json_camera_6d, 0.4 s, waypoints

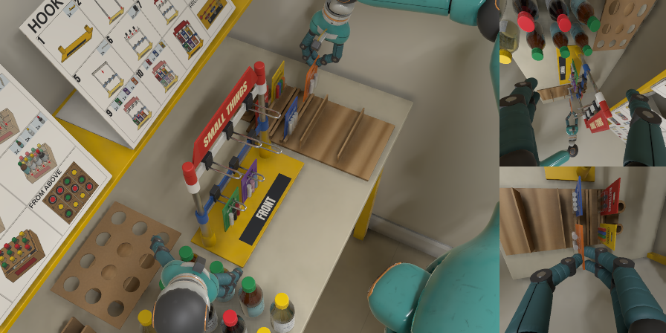R 157 -251 1340, -16 47 87, -87 -49 10, 0, tips 0 -7 145, 12 7 147, -12 7 147. L -92 160 974, -1 -14 99, -89 -45 -7, 126, tips 0 75 145, 12 -74 147, -12 -74 147. Base. Camera 1208, -6 -53 -85
{"right": {"position": [0.157, -0.251, 1.340], "rotation": [-0.468, 0.739, -0.485, -0.869, -0.485, 0.100], "gripper": 0.000, "thumb": [0.000, -0.007, 0.145], "index": [0.012, 0.007, 0.147], "middle": [-0.012, 0.007, 0.147]}, "left": {"position": [-0.092, 0.160, 0.974], "rotation": [-0.451, 0.884, 0.125, -0.893, -0.445, -0.072], "gripper": 0.126, "thumb": [0.000, 0.075, 0.145], "index": [0.012, -0.074, 0.147], "middle": [-0.012, -0.074, 0.147]}, "base": [0.000, 0.000, 0.000]}

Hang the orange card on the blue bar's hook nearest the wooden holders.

{"right": {"position": [0.159, -0.185, 1.281], "rotation": [-0.467, 0.743, -0.479, -0.867, -0.490, 0.086], "gripper": 0.000, "thumb": [0.000, 0.008, 0.138], "index": [0.012, -0.004, 0.141], "middle": [-0.012, -0.004, 0.141]}, "left": {"position": [-0.092, 0.160, 0.974], "rotation": [-0.451, 0.884, 0.125, -0.893, -0.445, -0.073], "gripper": 0.126, "thumb": [0.000, 0.075, 0.145], "index": [0.012, -0.074, 0.147], "middle": [-0.012, -0.074, 0.147]}, "base": [0.000, 0.000, 0.000]}
